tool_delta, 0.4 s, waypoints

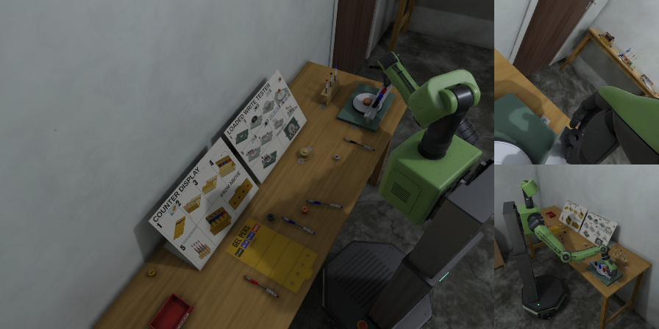R 536 1201 1320, 10 99 -5, 46 0 89, 29, tips 14 25 124, 24 69 126, 6 69 125, -10 40 66. Base. Camera 1294, -9 80 59, 99 11 0

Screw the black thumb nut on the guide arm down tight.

R501500500496489479499t500500500i500499500m500501500r500500500 B500500500
